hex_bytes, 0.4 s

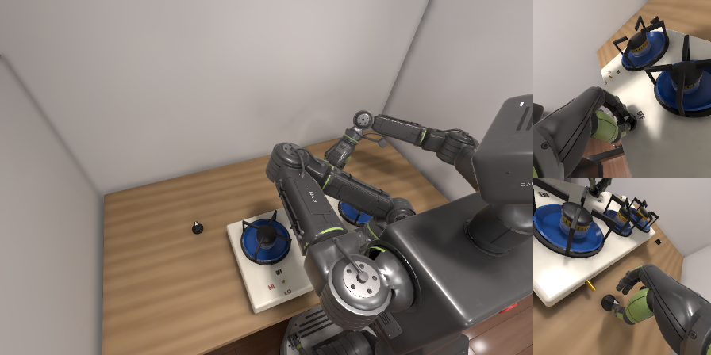R 287 740 687, 0 100 0, -75 -1 -66, 27, tips 15 26 124, 23 68 125, 6 68 125, -10 40 66, -21 39 59. L 232 715 337, 0 100 0, 94 0 34, 7, tips 15 -35 123, 23 -58 125, 6 -57 124, -9 -40 63, -21 -39 57. Base. Camera 799, 3 74 67, 100 -3 0

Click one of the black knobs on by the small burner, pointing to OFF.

8057FF7FD800800800B8B8008008008008008008008008008008008008008008007FC803883800800800FFF8008008008008008008008008008018027DE7FC7FF7E0800800800
